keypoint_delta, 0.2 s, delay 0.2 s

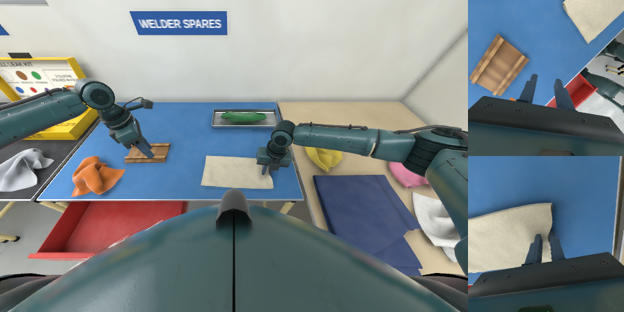R 130 523 336, -7 100 1, 99 7 -8, 16. L -288 400 342, 18 98 1, 49 -8 -87, 34. Base. Head 0 52. Camera 1336, 0 78 62, 100 0 0

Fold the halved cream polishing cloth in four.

R499501500495500500504501499 L500500500 B500500500
